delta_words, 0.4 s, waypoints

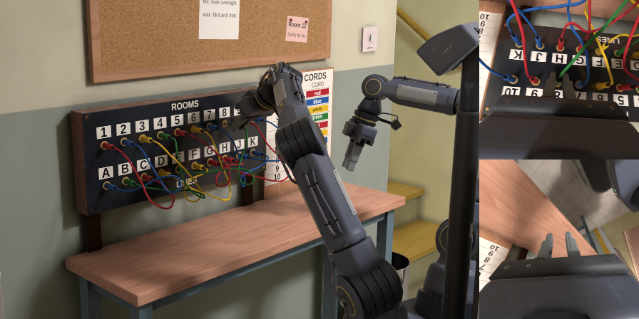R 299 461 1811, -31 95 -5, 16 0 -99, 25. L -5 354 1823, -53 64 55, -71 0 -70, 13. Base. Camera 630, 0 24 97, 100 0 0

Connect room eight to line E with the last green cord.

R right 0 L left 18 away 18 tipaway 0 close 13 B500500500
